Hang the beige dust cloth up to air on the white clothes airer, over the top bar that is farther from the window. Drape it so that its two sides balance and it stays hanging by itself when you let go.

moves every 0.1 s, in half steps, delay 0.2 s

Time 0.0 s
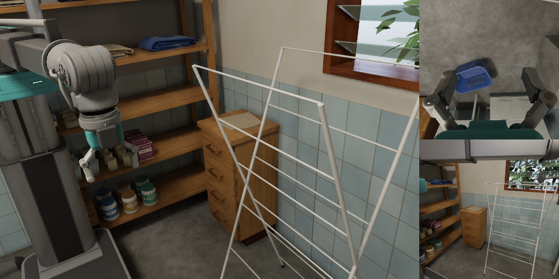C525 R447577377500600500586500550070e431528397

hold
R502500515499502498500
R507500537495504495500
R513498571490506489500
R520496600486508484500
R521494619484510481500
R522492623485510480500
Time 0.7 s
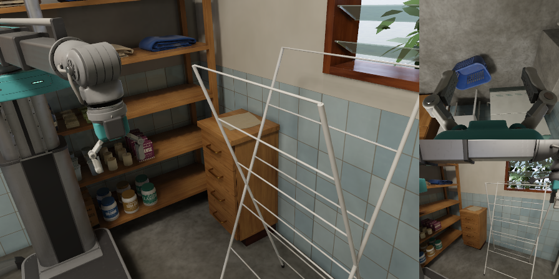C525 R450577391508599493588497547070e430528413

R522492623489510477500
R520490625491510477500
R517490626495510478500
R517490626499510479500
R515490626501510480500
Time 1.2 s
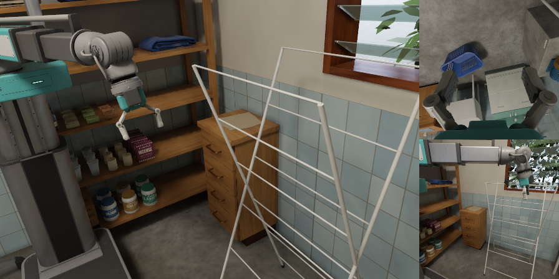C525 R456574425526595482591483539070e424528450

R511490627505508481500
R507492628508508484500
R503494627510508486500
R500496628513508489500
R498496630515508491500
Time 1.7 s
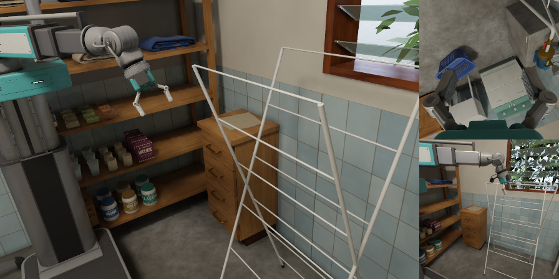C525 R458572460539590483590467530070e417528481

R494498629515508491500
R492498628517508492500
R492498628518508494500
R492496628520508495500
R493498626519506497500
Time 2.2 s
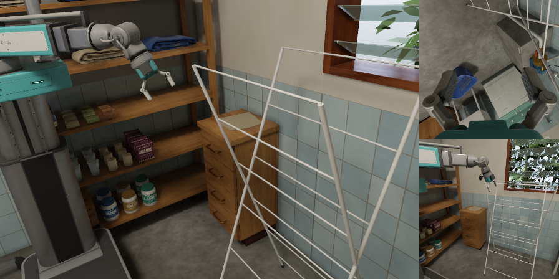C525 R456572495545589492589457517070e411528507

R492498628519506497500
R494498629521506497500
R496498629521506499500
R500498628520506501500
R504498629522504502500
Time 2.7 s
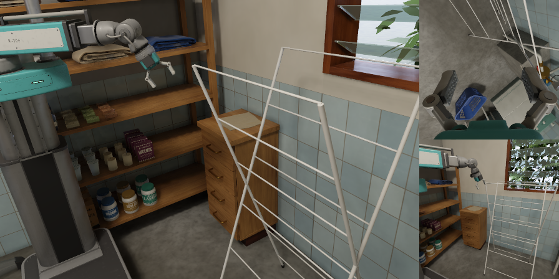C525 R454571530547588505588453503070e406528531

R509498628524506502500
R513498627524508504500
R517498628524510504500
R523496628525510506500
R527496627525512508500
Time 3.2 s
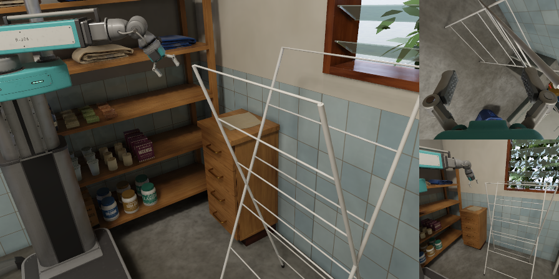C525 R456570564546587519589456487070e409528553

R534496626524514510500
R538496625524514510500
R545496623524512510500
R550496620522510510500
R555496617520508511500
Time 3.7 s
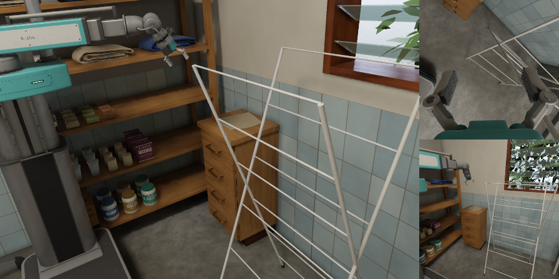C525 R464569598542585532589469467070e420528576

R562496615516508510500
R566494612516506510500
R571494609514504510500
R576496606514504510500
R579496603515504508500
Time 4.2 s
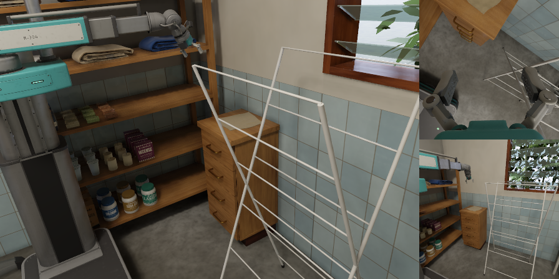C525 R480569629536583542589483457070e439528600

R580494601513504507500
R582494597513504507500
R584494598513502507500
R581494589511500507500
R573494578509500504500
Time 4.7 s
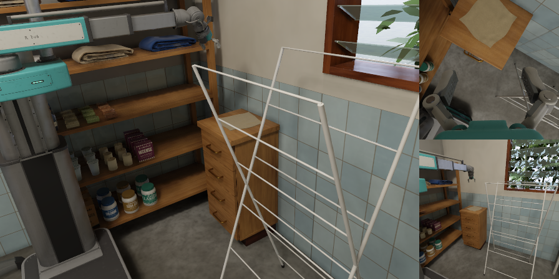C525 R502567657532580550588495453070e464528622

R556494562505500503500
R539496543503498503500
R521496524
R509498506
hold
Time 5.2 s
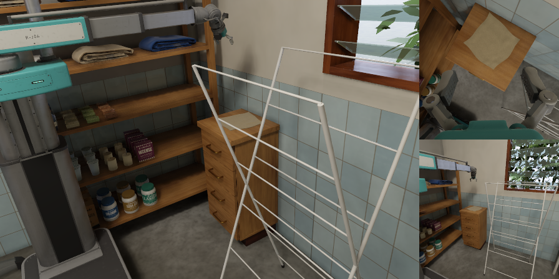C525 R516567672528579554589500454070e479528635

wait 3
R500500500
R500504500
R500512500e498514500
R500522500e498524500
R500530500e498532500
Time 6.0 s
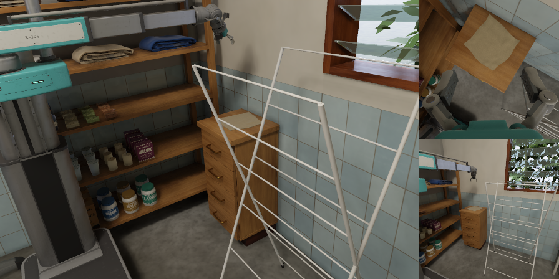C525 R516567672528579554589500454070e479529635

R500538500e498538500
R500544500e500542500
R500552500e501544502
R500556500e501544504
R500554500502500499500e501544502
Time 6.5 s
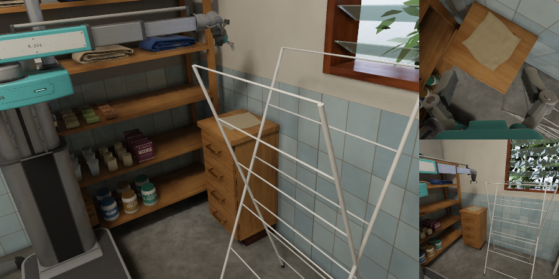C525 R516577672528579554589500454070e479540635

R498552500e500544500
R499550498e500544500
R500554500e501544502
R500554500e501544502
R500554500e501544502
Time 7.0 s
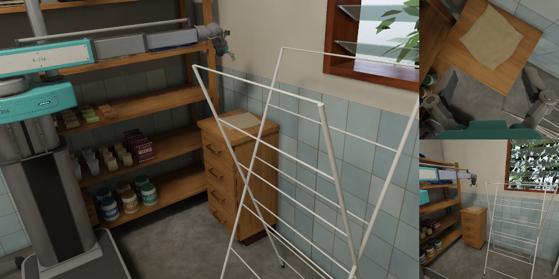C525 R516590672528580554589500454070e479552635

R500552500e502544500
R500552500e502544500
R500554500e502544500
R500554498e502544500
R500554498e502544500
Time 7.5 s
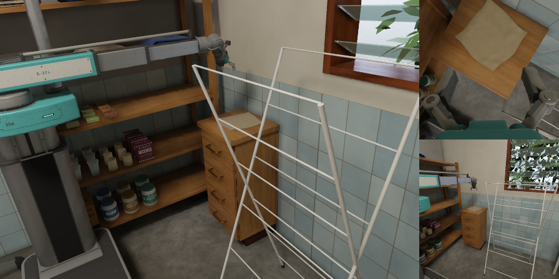C525 R516602672528580554589500454070e479565635

R500552500e500544500
R500552500e500544502
R500554500e501544502
R500552500e500544502
R500552500e500544502
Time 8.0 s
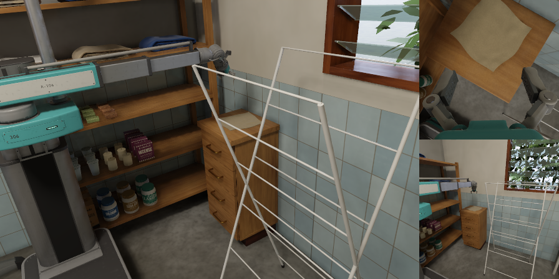C525 R516615672528580554589500454070e479577635

R500552500e500544500
R500554500e501544502
R500552500e500544500
R500554500e500544500
R500552498e500544500
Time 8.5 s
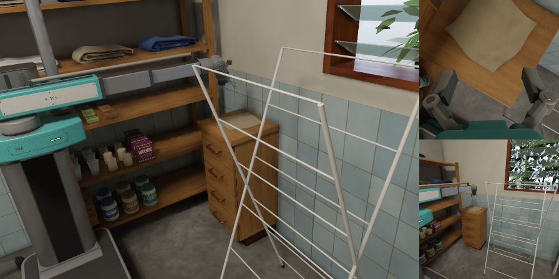C525 R516627672528580553589500454070e479590635

R500546500e499544498
R500538500e497542495
R500528500e499530498
R500514498e498516500
R498504500
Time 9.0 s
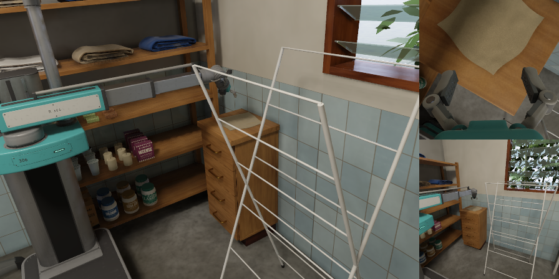C525 R516639672529579555589500454070e479601634

hold
R500500500
hold
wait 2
R500506500e500508500
R500518500e500518500
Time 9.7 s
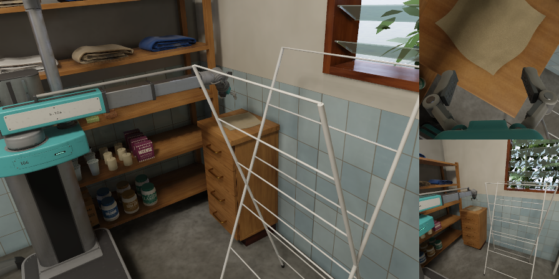C525 R516640672529579555589500454070e479601634

R500532500e500532500
R500542500e500540502
R500552500e501544502
R500558500e503544505
R500556500e503544505
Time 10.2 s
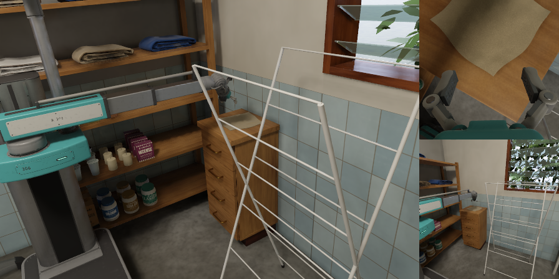C525 R516649672528579554589500454070e479610635

R500556500e501544502
R500552500e500544500
R500554500e500544500
R500552498e500544500
R500552498e500544500
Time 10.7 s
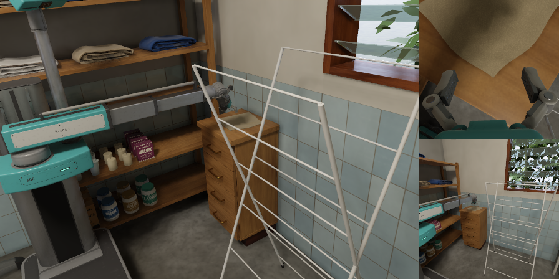C525 R516661672528580553589500454070e479622635

R500552500e500544500
R500554500e500544502
R500552500e500544502
R500550500e498544500
R500540500e497544497
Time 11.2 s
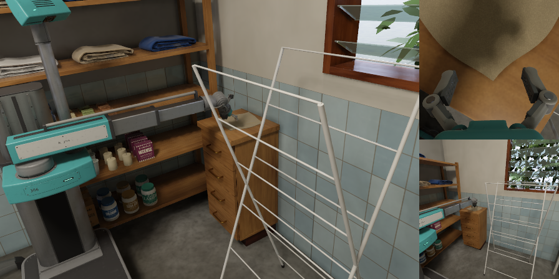C525 R516674672528580553589500454070e479635635

R500528500e497532497
hold
hold
hold
hold
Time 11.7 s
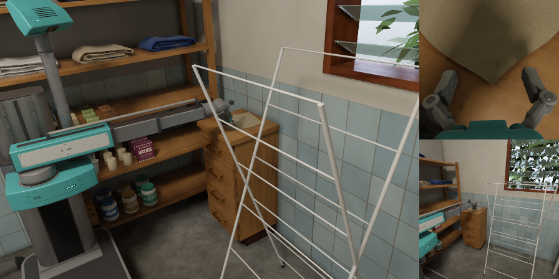C525 R516680672529579555589500454070e479642634

hold
R500502502498500501476
R501506504495500503500
R504510507491500504500
R506512508488498505500
R506512510488498507500
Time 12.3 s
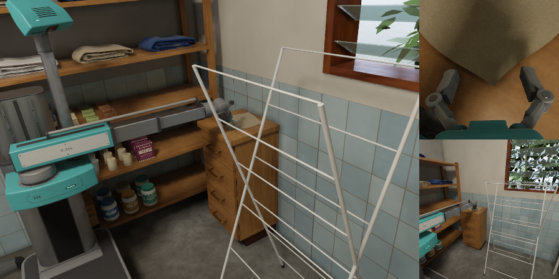C525 R516681673527581552589500454061e480641637

R505512512488498507500
R503510511488498505500
R504508509491498504500
R503506505493500502500
R503504505497500503500
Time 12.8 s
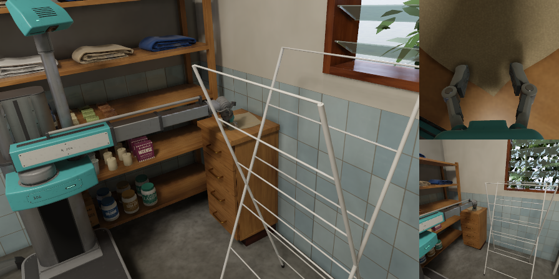C525 R517684675522587544589500455046e484641643

R501504504
R501504504500500502500
hold
hold
R501502502501500502490
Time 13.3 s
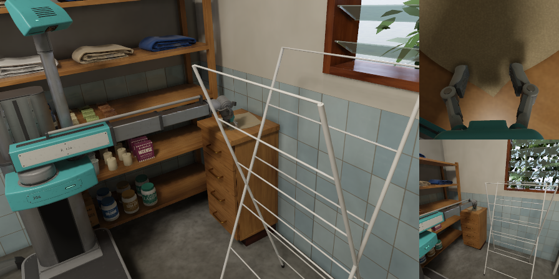C525 R517684676522588542589499455047e485641644

R501502502502500500490
R500502502504500501490
R500502502504500501490
R502502500501500502490
R501502502501498502490
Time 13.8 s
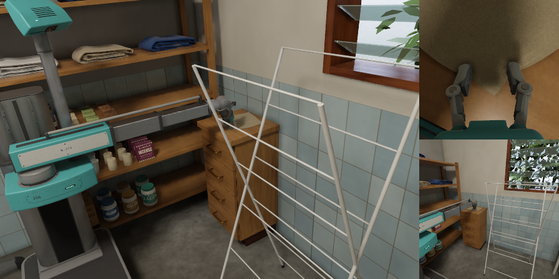C525 R517684675523587543589499455037e484642643

R501504502501498502490
R499504504501500502490
R499504504501500502490
R499504504501500502490
R501504504501500504492
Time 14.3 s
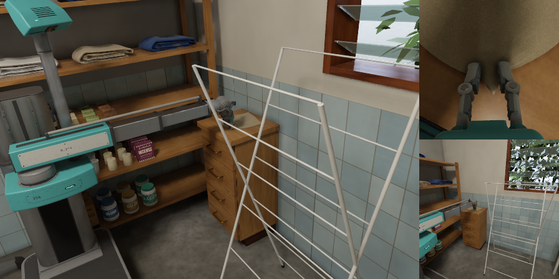C525 R517683675524586544589499455017e484642642

R501504504499500504494
hold
R499504506
hold
hold
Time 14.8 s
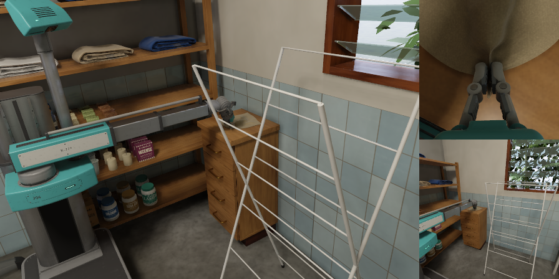C525 R518683675524587544589499455003e484642642

hold
R499502506
R499496506e501490504
R499484506e501482502
R499470504e502470500
R498460500e502462499
R500454500e501458496
R500444498e500456494
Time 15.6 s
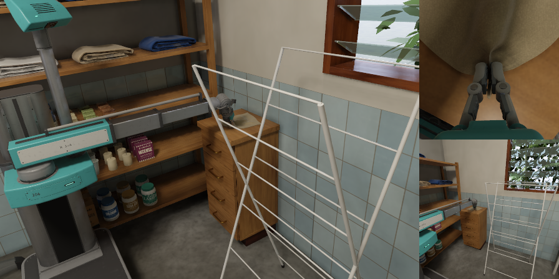C525 R517678676522587544589500455003e484636643

R500442498e498456493
R500444500e499456496
R500444500e499456498
R500446500e498456500
R500446500e500456500
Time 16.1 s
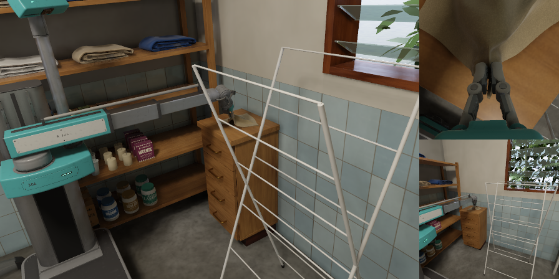C525 R518665676523586546589500455003e484623642

R500446500e500456500
R498446500e500456500
R498444500e499456498
R500444500e500456498
R500446500e500456498
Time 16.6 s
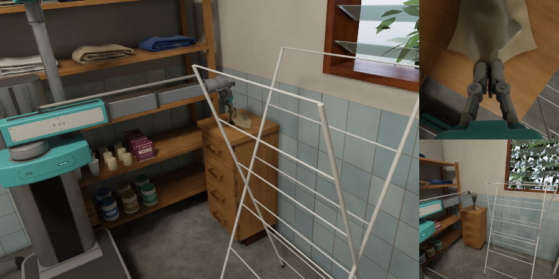C525 R517653676523586546589500455003e484611642

R500446500e502456500
R500444500e500456500
R500444500e500456498
R500446500e500456498
R500444500e500456500
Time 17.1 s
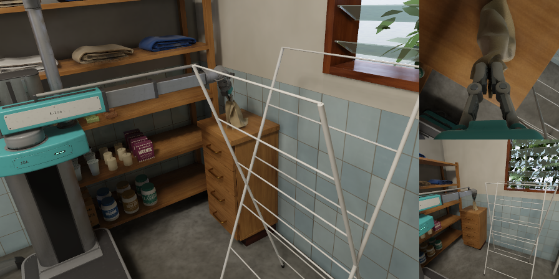C525 R517640676523586546589500455003e484598642

R500446500e500456500
R500446500e500456500
R500450500e502456500
R500456500e503456503
R500468500e503466503
